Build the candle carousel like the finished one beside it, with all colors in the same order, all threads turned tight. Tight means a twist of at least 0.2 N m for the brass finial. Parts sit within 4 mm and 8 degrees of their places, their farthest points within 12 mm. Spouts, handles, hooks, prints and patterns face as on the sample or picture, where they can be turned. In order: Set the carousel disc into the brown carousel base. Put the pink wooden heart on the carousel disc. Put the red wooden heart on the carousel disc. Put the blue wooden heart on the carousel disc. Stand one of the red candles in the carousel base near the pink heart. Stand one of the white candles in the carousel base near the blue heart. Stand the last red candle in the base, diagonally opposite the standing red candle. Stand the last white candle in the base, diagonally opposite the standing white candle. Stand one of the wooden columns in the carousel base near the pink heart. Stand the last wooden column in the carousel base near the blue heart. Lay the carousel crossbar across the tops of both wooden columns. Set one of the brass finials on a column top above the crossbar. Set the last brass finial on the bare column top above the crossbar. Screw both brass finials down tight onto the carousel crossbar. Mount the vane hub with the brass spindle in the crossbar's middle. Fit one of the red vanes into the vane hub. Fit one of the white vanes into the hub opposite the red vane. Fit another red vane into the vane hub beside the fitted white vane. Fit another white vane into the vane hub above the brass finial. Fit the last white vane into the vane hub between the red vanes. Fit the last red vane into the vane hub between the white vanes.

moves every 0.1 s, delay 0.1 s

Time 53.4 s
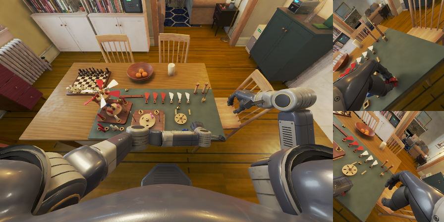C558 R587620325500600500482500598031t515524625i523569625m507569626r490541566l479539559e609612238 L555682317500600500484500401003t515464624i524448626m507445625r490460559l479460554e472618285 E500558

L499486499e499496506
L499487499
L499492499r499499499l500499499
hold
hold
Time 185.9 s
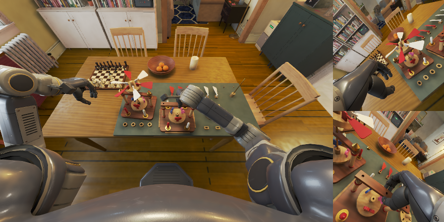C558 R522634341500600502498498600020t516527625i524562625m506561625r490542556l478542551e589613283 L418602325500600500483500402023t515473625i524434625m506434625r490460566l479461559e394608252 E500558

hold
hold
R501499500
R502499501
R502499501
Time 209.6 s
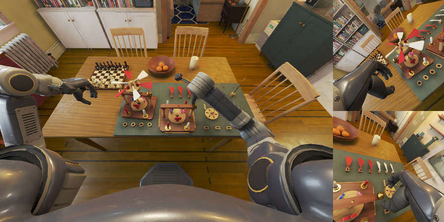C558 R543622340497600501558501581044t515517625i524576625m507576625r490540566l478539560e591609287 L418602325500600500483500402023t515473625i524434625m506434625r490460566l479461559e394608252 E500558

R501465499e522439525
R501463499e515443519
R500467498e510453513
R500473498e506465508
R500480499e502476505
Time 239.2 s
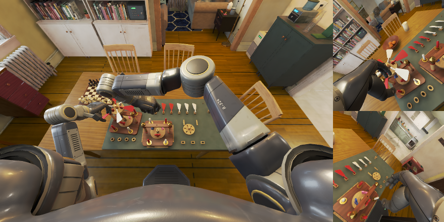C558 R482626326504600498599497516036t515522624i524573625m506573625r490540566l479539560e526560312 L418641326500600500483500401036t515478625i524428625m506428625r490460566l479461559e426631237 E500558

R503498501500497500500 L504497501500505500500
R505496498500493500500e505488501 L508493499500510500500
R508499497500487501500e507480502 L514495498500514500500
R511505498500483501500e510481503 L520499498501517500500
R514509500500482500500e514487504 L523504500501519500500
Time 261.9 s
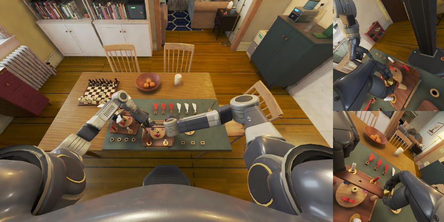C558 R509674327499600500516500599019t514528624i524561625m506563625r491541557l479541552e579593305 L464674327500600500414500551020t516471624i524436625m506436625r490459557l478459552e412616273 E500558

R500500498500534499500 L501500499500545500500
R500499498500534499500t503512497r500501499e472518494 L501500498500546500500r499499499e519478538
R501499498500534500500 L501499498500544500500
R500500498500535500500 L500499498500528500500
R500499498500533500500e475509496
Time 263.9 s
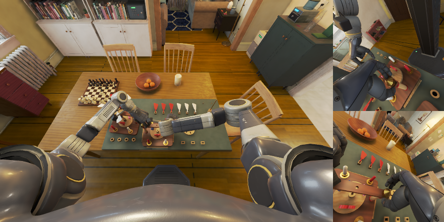C558 R509674327500600500524500597034t515523624i524572626m506572625r490541564l478539556e575598304 L464674327500600500406500535034t515478624i524429626m506429625r490459562l478461557e411616272 E500558

R501499500500467501500r500500502e523473505 L501499499500466500500r500500502
R501499499500466500500l500500502 L501499498500469500500r500500502
R500499499500465500500e517469505 L500500498500481500500l501500501
R500500499500467501500 L500500499r500501501
R500500500500479501500l501500501 Lr500501501
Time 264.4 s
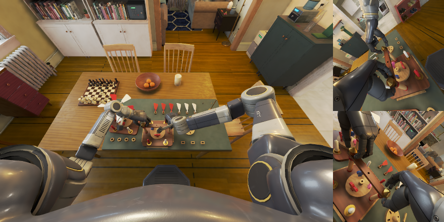C558 R509674327501600500461500592034t515523624i524572626m506572625r490540566l478539559e586584307 L464674327501600500401501486034t515478624i524429626m506429625r490459565l478461559e415626254 E500558

hold
R500499499
hold
hold
hold
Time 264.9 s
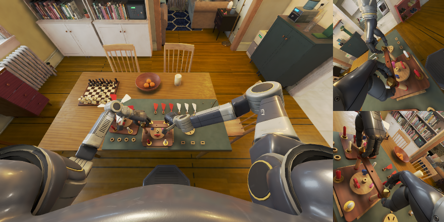C558 R509674327500600500450500587034t515523624i524572626m506572625r490540566l479539559e588579307 L464674327501600500401501486034t515478624i524429626m506429625r490460566l479461560e416625254 E500558

Rt500505500i500493500m500495500 Lt500496500i500506500m500505500
hold
R499500499t500505500i500493500m500495500 Li500506500m500505500
Rt500504500i500493500m500495500 Lt500497500i500506500m500505500
Rt500499500i500493500m500495500 Lt500497500i500506500m500505500
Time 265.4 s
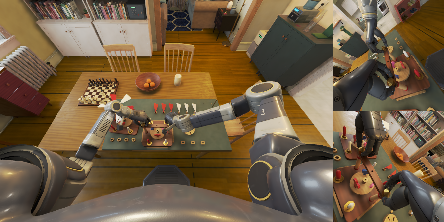C558 R509674327500600500450500587024t515527625i524564626m506566625r490540566l479539559e588580307 L464674327500600500401500486024t515474624i524436626m506434625r490460566l479461560e415625254 E500558

Ri500498499m500495500 Lt500497500i500501499m500505500
Rt501505499i499496498m500499499 Lt500498500i499503499m500501500
Rt501510498i499495498m500498498r500500498l500500499 Lt501494498i499505498m500502498r500500498l500500499
Rt501514497i499493498m500497498r500500497l500500497 Lt501491498i499506499m500503498r500500497l501500497
Rm500495498 Lm500504498r500500497
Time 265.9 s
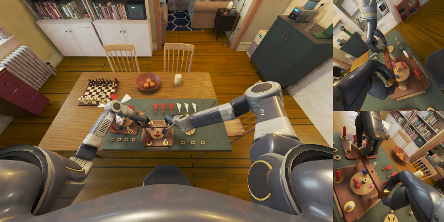C558 R509674327500600500450500587021t515527624i524561626m506564625r490540565l479539559e588580307 L464674327500600500401500486021t515473624i524438625m506437625r490460565l479461559e415625254 E500558

Ri499492498r500500497l501500497 Lt501491498i499507498m500505498r500500497l501499497
Rr500500497 Lr500500497
R500499499500508500500r500500497l500501498e496504501 L500499499500507500500r500500497l500500498
R500499499500523500500r500500497l500500498 L500499499500520500500t501490497r500500497l500500498
R500499499500534500500e486528496 L500499499500530500500l500500498
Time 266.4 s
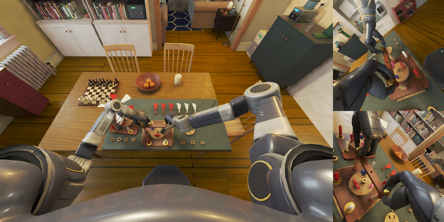C558 R508674327500600500459500591019t514528624i525561626m507563625r490540560l479540554e587580307 L464674327500600500400500494019t515472624i525438625m506437625r490460560l479460555e415625255 E500558

R501499499500536500500t503513497i498493498r500501497l500501498 L500499499501534500500r500499497l500499498
R501499499500535499500e478528496 L500499499501536500500t500490498i498507498l500499498
R501499499500534499500 L500499499500538500500
R500500499501533500500r499501499l500501499e475524495 L500499499500541500500e507477545
R501500498501533500500 L500499499500544500500r500498499l500499499
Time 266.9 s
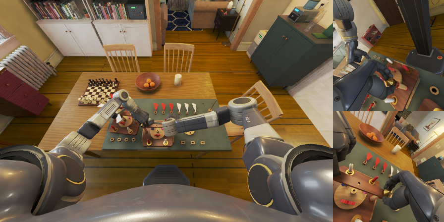C558 R509674327500600500523500597019t514528624i524561626m507564625r491541557l479541552e578596304 L464674327501600500419500558019t516472624i524438626m506437625r490459557l478459552e412615275 E500558

R501499498500534500500e473518495 L500500499500546500500
R500499498499534499500t504512497r500501499 L500499499500546500500
R500500498500534499500 L501499499500536500500
R500499498500535500500e474512494 L501499499500518500500
R500499498500528500500
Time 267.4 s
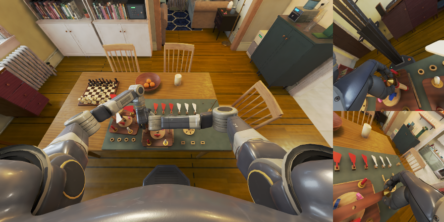C558 R509674327500600500577500563019t515529624i524562626m507564625r490542556l478542551e564606300 L464674327500600499480501598019t516472624i524438626m506437625r490458556l478458551e420605294 E500558

R500500498500513500500
L500499498501499500500
hold
L501499499
Rt501506498i499495498m500497499 Lt499495499i499504499m500502499
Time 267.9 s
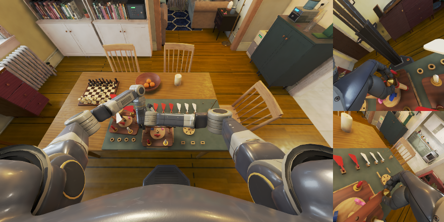C558 R509674327500600500588499547019t516529624i524562626m507564625r490542556l478542551e559608299 L464674327500600500481500598019t516472624i524438626m506437625r490458556l478458551e421605294 E500558

Rt499500500i500499500m500500501 L501499499500499500500t501500500i500499500m500500501
R500499499500498500500t500498500i500501500m500502500 Lt500501500i500498500m500498500
R500499499500497501500t500497500i500503500m500503500 L500500499500498500500t500503500i500498500m500497500
R500500499500489501500t500496500i499503499m500504499 L500500498500488500500t500504500i500497500m500496500
R500500499500477500500t500494500i500510499m500506500r500499502l500499501e515493505 L501499498500472500500t500505500i500492500m500495500r500501502l500501501e487507485
R500499500500469500500t500497500i499509499r500497503l500498504 L501499498500461500500t499503500i500494500m500496500r500503503l501503503
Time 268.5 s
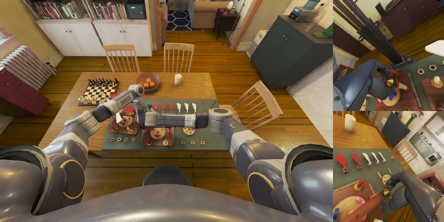C558 R509674326500600500584500554026t515525624i524566626m507567625r490542556l478542551e560608299 L464674327500600500473500596026t516475624i524435626m506434625r490458556l478458551e420606293 E500558

R501499500500466500500i499504500m500502500r500499506l500499503e526486507 L500499499500456500500t499501500m500497500r500501506l500501504
R501499499500465500500r500499504l501498503 L500499499500456500500r500501504l500501503
R501499499500466500500i500498500l501499504e526481506 L500499499501457500500r500500503l500499504e489519460
R501499499500467501500r500500502 L501499499500460500500r500500502
R501499499500466501500r500500502l500501503e525476506 L501500498500462500500r500500502
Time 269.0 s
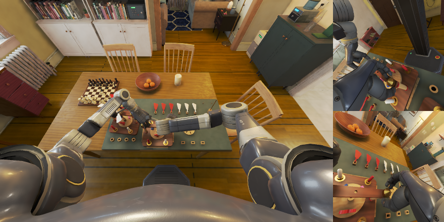C558 R509674327500600500537500593035t515522624i523572626m507572625r490540562l479539556e573600303 L464674327501600500413500549034t515478624i524429626m506429625r490460562l478460556e411615274 E500558

R501500499500466500500r500500502l500500502 L501500498500465500500r500500502l500500501
R501499500500466500500r500500502e521472505 L501499499500467500500r500500502
R500499500500466501500r500500502 L501499499500475501500i500500499r500500502l501501502
R500499499500465501500e515469505 L501499499500488501500
R501499499500473501500 L500500499
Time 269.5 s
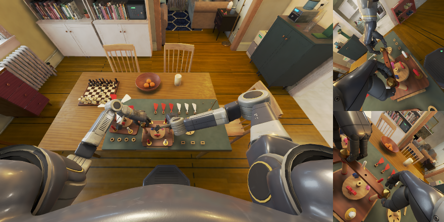C558 R509674327500600500473500596035t515522624i524572625m507572625r490540565l479539560e586586305 L464674327500600500401500488034t515478624i524429626m506429625r490460565l478460559e415625255 E500558

R501499500500487500500
hold
hold
hold
hold
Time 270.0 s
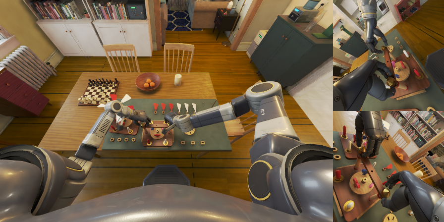C558 R509674327500600500450500587035t515522624i524572625m507572625r490540566l479539560e588580306 L464674327500600500401500486034t515478624i524429625m506429625r490460566l479461560e415625254 E500558

Rt500504500i500496500m500496500 Lt500496500i500503500m500504500
R499500499t500505500i500495500m500495500 Lt500495500i500504500m500505500
Rt500505500i500495500m500495500 Lm500505500
Rt500504500i500495500m500495500 L501499499t500496500i500504500m500505500
Rt500499500i500495500m500495500 Lt500496500i500504500m500505500
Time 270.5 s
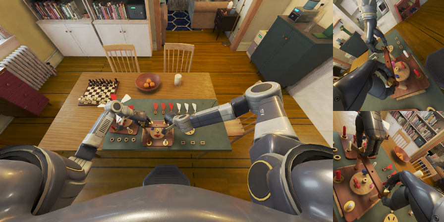C558 R508674327500600500450500587026t515526625i524567625m507567625r490540566l479539560e588580307 L464674327500600500401500486026t515474624i524432625m506434625r490460566l479461560e415625254 E500558

Ri500495500m500495500 Lt500501500i500504500m500505500
Ri500495500m499500500 Li500504501m500500499
Ri500494500 Li500504500
Rt500505499i500498499m500497499 L500500499i500506500
Rt500509498i499497498m500495498r500501498l500501498 Lt500495499i499502499m500503499
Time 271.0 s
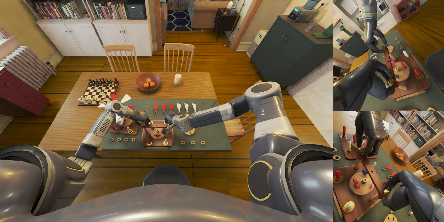C558 R508674327500600500450500587023t515525625i524561626m506564626r490540566l479539560e588580307 L464674327500600500401500486023t515474625i524437626m506436625r490460566l479461560e415625254 E500558

Rt500507499i499498499m500496499r500500497l501500497 Lt500492498i499503498m500505499r500500497l500500498
Ri499496499m500496499r500500497l501500497 Lt500494499i499502499m500504500
Rt500507499r500500497l501500498 Lt500493499i499503499r500500497l500500497
Ri499495498m500495498r500500497l500500498 Lt500493499i499504499m500504499r500500497
R500500499500502501500t501508498r500500497l500500498 L500500499500502500500t500492498l501500498
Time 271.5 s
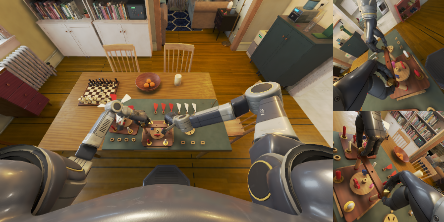C558 R508674327500600500450500587020t515527625i524561626m506563626r490540562l479539556e588580307 L464674327500600500401500486020t515473624i524438625m506438626r491460563l479460557e415625254 E500558

R500500499500515501500r500500497l500501498e496513498 L500500499500513500500r500500497l501499498
R501500499500530500500 L500500499500526500500m500504498r500500497l500499498
R500500499500536500500i499496499r500501498l500501498e483531495 L500499499500533500500
R500499498500536500500t501509498m500495498l500501498 L500499499500535500500r499499498l500500498
R500499498500534499500t502510498i499495499m500494498r500501498e477527495 L500500499500537500500
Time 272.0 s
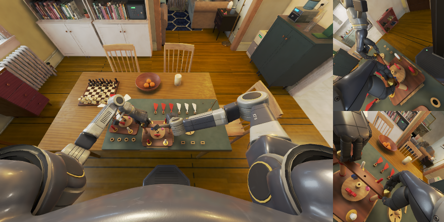C558 R508674327499600500491500600020t514527624i524561625m506563625r490541558l479540553e584589305 L464674327500600500403500525020t516472624i524438625m506438625r491460559l479459554e411620265 E500558

R500500498500534499500t502511497i499494498l500501499 L500499499500540500500t500492498i499505498m500505498l500499498
R500500498500534500500m499493497r499501499l500501499e474523495 L500499499500543500500t499491498i499506498r500499499e510477544
R500500498500534500500 L500500499500545500500t499489498m500506498
R500499498500534500500t502510498r499502499e473517495 L500499499500546500500r500499499
R500499498500534500500 L500499499500543500500r500499499l500500499
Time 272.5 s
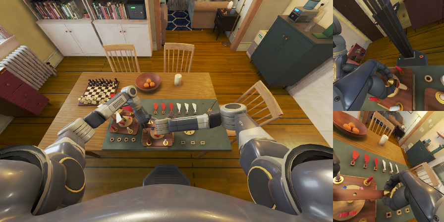C558 R509674327500600500552500585019t514528624i524561625m506563625r490542556l478542551e571602301 L464674327500600500450500587019t516472624i524437625m506438625r490459557l478459552e415609287 E500558

R500499497500535500500 L500499499500527500500t499490497r500499499
R500500497500534500500e474509495 L500499499500510500500
R499500497500522500500
hold
hold
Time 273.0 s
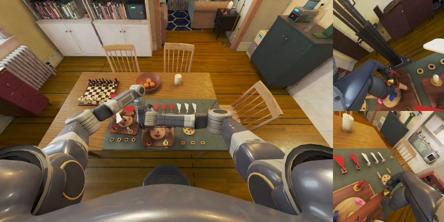C558 R509674327500600500588499548019t515528624i524562625m506563625r489543556l478542551e559608299 L464674327500600499482501598019t516471624i524437625m506437625r490458556l478459551e421604295 E500558

hold
Rt500505499i499496499m500497499 L501499499501499500500t499495499i499503499m500504499
R499499498500499500500t499500500i499500500m500500501 Lt499500500i500501500m500501500
R499499498500498500500t500499500i500501500m500501500 L501500498500498500500t500502500i500499500m500499500
R500500499500495500500t500497500i500502500m500502500 L501500499500495500500t500503500i500497500m500497500
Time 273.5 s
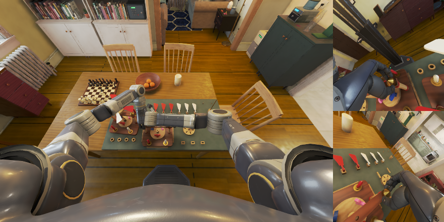C558 R509674327501600500588499548021t515528624i524563626m506564626r489543556l478542551e559609299 L464674327500600500481500598021t516473624i524436626m506437626r490458556l478459551e421605294 E500558

R500500499500484501500t500496500i500503500m500503499 L500500499500481500500t500503500i500496500m500496500
R500499499500472501500t500495500i500507500m500506500r500499502l500499501 L500499498500465500500t500505500i500493500m500493500r500501502l500501501e483511479
R500499500500466500500t500497500i500507500m500506500r501497503l501498505e525488507 L500499498500457500500t500503500r500503503l501503503
R500499500500465500500i500504500r500499505l500499503 L500499499501455500500r500501506l501502505
R500499499500466500500m501501500r500499503l501498503e526482507 L501499499500456500500r500501504
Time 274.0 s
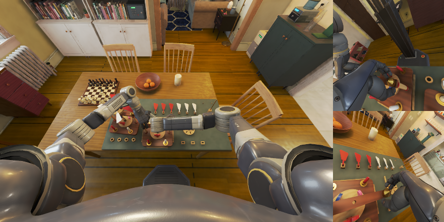C558 R508674327500600500560500580034t515523624i524571626m506571625r490541559l478540554e566606300 L464674327500600500433500574034t515478624i524429626m506429626r490460559l478461553e415609286 E500558

R501499499500467500500r500500502l501498503 L501499499500458500500r500500503
R501500499500467500500r500500502e526478506 L501500498500461500500r500500502l500499503e496518460
R501500499500467501500r500500502 L501500498500464500500r500500502
R501499499500466501500r500500502l500500502e524473505 L501499499500466500500r500500502l500500502
R501499500500466500500r500500502 L501499499500470500500r500500502
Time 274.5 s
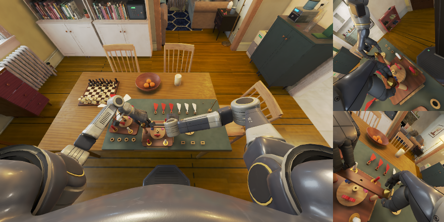C558 R509674327500600500500500600035t515522624i524572626m507571625r490541563l479538557e580595303 L464674327501600500400501509035t515478624i524428626m506429626r490460564l478460558e411620264 E500558

R500499500500465500500r500500502e518469506 L501499499500482500500r500500502l501500501
R500499499500467501500r500500502l500501501 L500500499500494501500l501500501
R501499499500479501500
L500500499500500500500
hold
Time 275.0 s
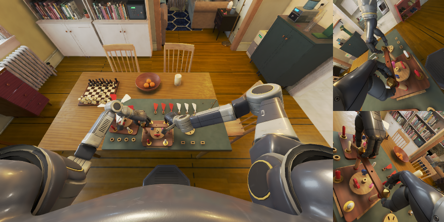C558 R509674327500600500450500587035t515522624i524572626m507571625r490541565l478539559e589581306 L464674327500600500401500486035t515478624i524428626m506429626r490460566l479461559e414625254 E500558

hold
hold
R500500499500500500500
Rt500505500i500493500m500495500 Lt500495500i500506500m500506500
hold
Rt500505500i500493499m500494500 Lt500496500i499506500m500506500
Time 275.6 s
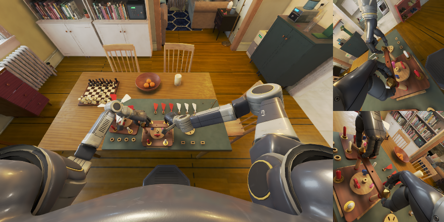C558 R509674327500600500450500587032t515523624i524570626m507570626r490541566l478539560e589581306 L464674327500600500401500486032t515477624i524430626m506430626r490460566l479461560e414625254 E500558

Rt500504500i500493499m500494500 L500499499t499496500i499506500m500506500
Rt500499500i500494500m500494500 Lt499501500i500506500m500506500
Rt500501500i499500500m500499500 Li500506500m500501499
R500500499t500506498i499499499m500498498 Lt500495499i500502499m500503498
Rt500511498i499497499m499497498r500500498l501500498 Lt501489498i499502498m500504498r500500498l500500498
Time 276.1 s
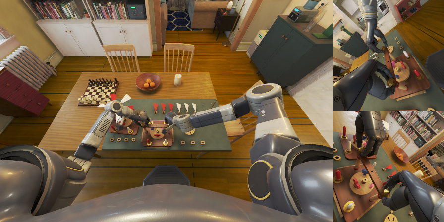C558 R508674327500600500450500587022t515526625i524562626m507564626r490541566l478539560e589581306 L464674327500600500401500486022t515475625i524438626m506437626r490460566l479461560e414625254 E500558

Rt501513497i499495499m499495498r500500497 Lt501487497i499504498m500505498r500500497
Ri499495498r500500497l501501497 Lt501491498i499504499m500504499r500500497l500500497
Rt501512497i499494498m500494498r500500497 Lr500500497
Rr500500497l501500498 Lr500500497l501499498
R500499499500509500500r500500497l500500498e496505500 L500499499500507500500m500505498r500500497l501499498
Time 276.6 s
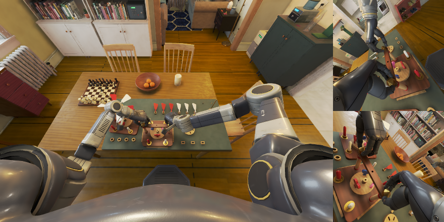C558 R509674327500600500450500587020t515528624i523562625m506563625r490541562l479540556e589581306 L464674327500600500401500486020t515472624i524437626m506437626r490460562l479460556e414625254 E500558

R500499499500524500500r500500497l500500498 L500499499500520500500
R500500499500533500500e486529495 L500500499500530500500r500500497l500500498
R500500499500535500500r500501497l500501498 L500499499500534500500
R500499499500535500500e478528496 L500499499500536500500t500492498r499499498l500500498
R501499499500535500500 L500500499500538500500
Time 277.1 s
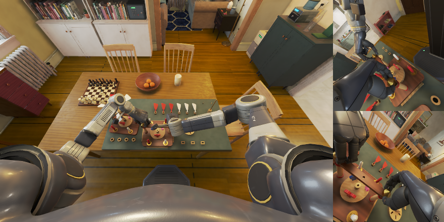C558 R508674327499600500498500600020t514528624i524561625m506563625r490541558l479541553e584592304 L464674327500600500405500531020t516472624i524437626m506437625r491460558l479460553e411619267 E500558

R500500499500534499500r499501499l500501498e474523495 L500499499500541500500
R500500498500533499500 L500499499501544500500t499492498i499505498r500498499l500499499
R500499498500533500500 L500500499501546500500t499491497i499506498e518478540
R500499498500534500500 L500499499500547500500t499490497
R500500498500534500500e472512496 L500499499500537500500t499489497i499507498m500506498r500499499
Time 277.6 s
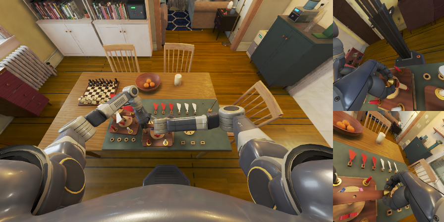C558 R509674327499600500558500581020t514528624i524562625m506564625r490542556l478542551e570605300 L464674327500600500458500591020t516472624i524437625m507437625r490458557l478459552e416608288 E500558

R500500498500535500500 L500499499500518500500
R500499498500528499500
R500499498500513499500
R500500498 Lt500491498i499506498m499505498
Lt500490498m499506498
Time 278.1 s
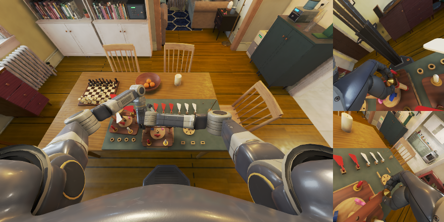C558 R509674327501600500588499547019t515529624i524562625m506564626r490542556l478542551e559609298 L464674327501600499482501598020t515472624i524437625m507437626r490457556l478459551e421604295 E500558

R500499498500499501500 Li499507498
hold
Lt500491498i499506499
Rt501505499i499496499m500497499 Lt500495499i499503499m500503499
Rt500499500i500500501m500499500 L501499499500499500500t500500499i500500499m500501500
R500500499500498500500t500498500i500501500m500501500 Lt500501500i500499500m500499500
R500500499500497500500t500497500i500502500m500503500 L500499499500498500500t500503500i500498500m500497500
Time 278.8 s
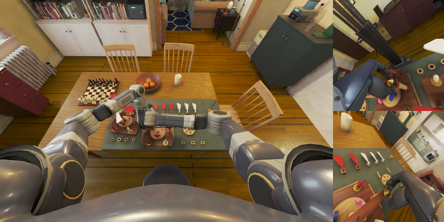C558 R509674327500600500588500547021t515528624i524564626m506564626r490542556l478542551e559610298 L464674327500600500481501598021t515472624i524436625m506436626r490457556l478459551e421604295 E500558

R500500499500489501500t500496500i500503499m500504500 L500499499500488500500t500504500i500496500m500496499
R500499500500477501500t500495500i500507499m500506499r500499502l500499501e517493505 L501500498500472500500t500505500i500493500m500492500r500501502l500501502
R501499500500469500500t500497500r501497503l501497503 L501500498500461500500t500503500i500495500m500494500r500500504l500501504
R501499499500466500500r500499506l501498505e526486506 L500499498501456500500m500497500r500501503l500501503e480516468
R500499498500465500500r500500504 L500499499501456500500r500502506l501502503
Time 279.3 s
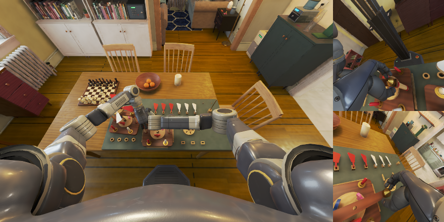C558 R509674327500600500570500571033t515523624i524571625m506571625r490541558l478540552e565607299 L464674327501600500447501585034t515478624i524429626m506428626r490458558l478459553e416608288 E500558

R500499499501466500500r500499503l500500502e527482506 L501499499500457500500l501502503
R501499500500467500500r500500502l500500503 L501499499500460500500r500501505l501501503
R501499500500467500500i500499500r500500502e526477506 L501499499500462500500r500500502
R501500499500466501500r500500502 L501499499500465500500r500500502l500500501
R501500499500466501500r500500502l501500502e523471506 L501500499500467500500l500500501
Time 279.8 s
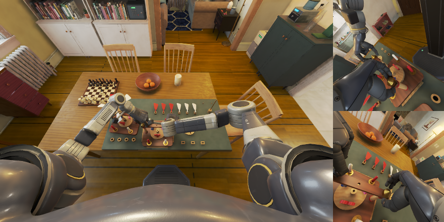C558 R508674327500600500513500599035t515522624i524572625m506572625r490540564l478539558e579597303 L464674327500600500402500522035t515478624i524429625m506428626r490460565l479461558e411619266 E500558

R501499499500466500500r500500502 L500500498500475500500
R500499499500465500500 L500499498500488500500l500499501
R500499499500472501500e511473505
R500499500500486501500
hold
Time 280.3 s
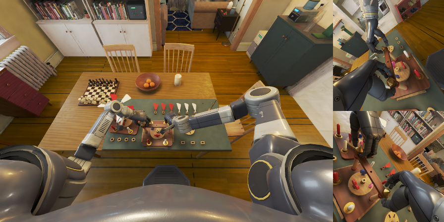C558 R509674327500600500453500588034t515522624i524571625m506572625r490540566l479539560e589582306 L464674327500600500401501485035t515478624i524429625m506428626r490460566l479461559e414625254 E500558

hold
hold
hold
Rt500504500i500497500m500497500 Lt500496500i500504500m500505500
Rt500505500i500496500m500496500 Li500505500
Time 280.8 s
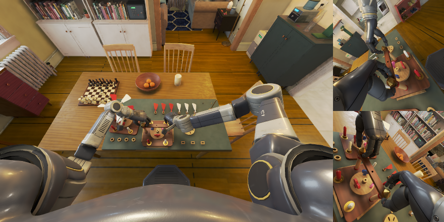C558 R509674327500600500450500587034t515522624i524571625m506572625r490540566l479539560e589581306 L464674327500600500401500486035t515478624i524429625m506428626r490460566l479461560e414625254 E500558

Ri500496500m500496500 Lt500496500i500505500m500506500
Rt500504500i500496500m500496500 Lt500496500i500505500m500506500
Rt500499500i500496500m500496500 L500500499i500505500m500506500
Ri500496500m500496500 Lt500501500i500506500m500503500
Ri500496500m500496500 Lt500498500i500501500m500502499
